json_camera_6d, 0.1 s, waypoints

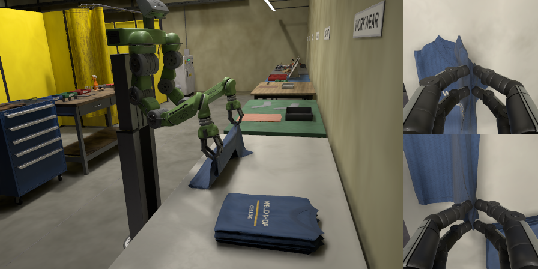R 56 94 1400, 24 95 22, 93 -16 -34, 1, tips 18 -4 147, 18 13 147, -18 12 147, -18 -5 146. L 227 -75 1955, 24 95 22, 93 -16 -34, 2, tips 18 10 147, 18 -8 146, -18 -7 146, -18 10 147. Base. Camera 1448, -5 -96 -28
{"right": {"position": [0.056, 0.094, 1.400], "rotation": [0.283, -0.284, 0.916, 0.928, -0.160, -0.336], "gripper": 0.001, "thumb": [0.018, -0.004, 0.147], "index": [0.018, 0.013, 0.147], "middle": [-0.018, 0.012, 0.147], "ring": [-0.018, -0.005, 0.146]}, "left": {"position": [0.227, -0.075, 1.955], "rotation": [0.285, -0.284, 0.916, 0.929, -0.155, -0.337], "gripper": 0.002, "thumb": [0.018, 0.010, 0.147], "index": [0.018, -0.008, 0.146], "middle": [-0.018, -0.007, 0.146], "ring": [-0.018, 0.010, 0.147]}, "base": [0.000, 0.000, 0.000]}

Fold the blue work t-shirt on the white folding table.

{"right": {"position": [0.028, 0.064, 1.400], "rotation": [0.282, -0.284, 0.916, 0.928, -0.162, -0.336], "gripper": 0.000, "thumb": [0.018, 0.022, 0.130], "index": [0.018, -0.024, 0.125], "middle": [-0.018, -0.026, 0.124], "ring": [-0.018, 0.028, 0.124]}, "left": {"position": [0.199, -0.105, 1.954], "rotation": [0.285, -0.283, 0.916, 0.929, -0.154, -0.337], "gripper": 0.000, "thumb": [0.018, -0.016, 0.132], "index": [0.018, 0.027, 0.124], "middle": [-0.018, 0.027, 0.123], "ring": [-0.018, -0.026, 0.124]}, "base": [0.000, 0.000, 0.000]}
